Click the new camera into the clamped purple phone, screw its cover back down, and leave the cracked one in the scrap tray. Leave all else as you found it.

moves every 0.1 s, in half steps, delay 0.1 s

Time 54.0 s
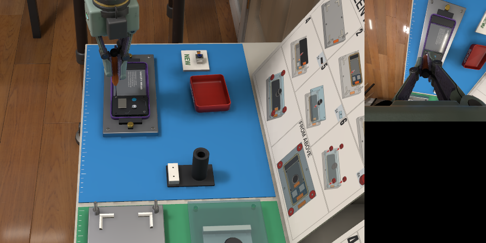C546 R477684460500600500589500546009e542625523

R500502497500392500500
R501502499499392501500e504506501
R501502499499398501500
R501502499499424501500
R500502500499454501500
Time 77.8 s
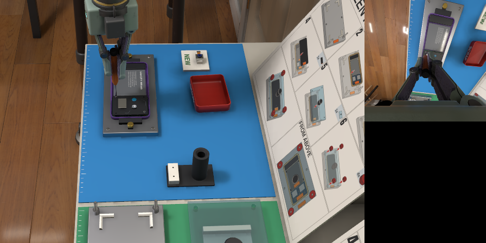C546 R477684460500600500591500540009e541626523

R500502497499384501500
R501502499499386501500e501502501
R501502499499394501500
R501502499499422501500
R500502497500452500500
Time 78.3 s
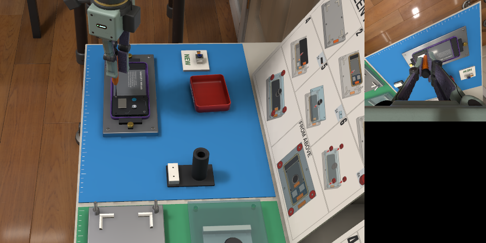C546 R478684460500600500522500598009e541625524

R499498499500480500500
R500494500499498501500
R500494503499522501500
R499496504500548500500
R499500504500578500500e504518496
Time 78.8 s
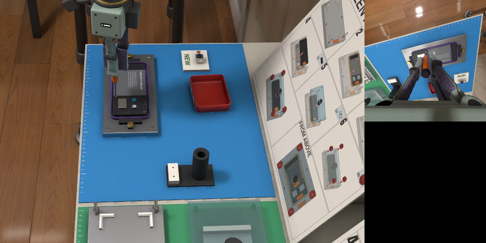C546 R478683460500600500529500596009e542626524

R499500501500602500500
R501500501500610500500e504526493
R500500500499616499500e503518494
R500500500499614499500e501512496
R500500500500614500500e500516494
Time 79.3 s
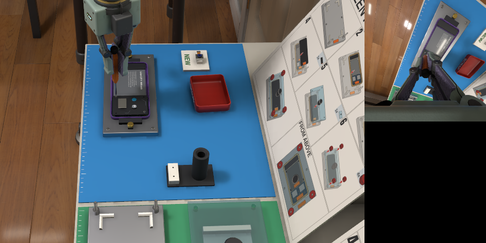C546 R477683460500600499595500531009e543631522

R500500500500616500500
R500500500500612500500e501524493
R500500500499614499500
R500500500499614499500e500524492
R500500500500614500500
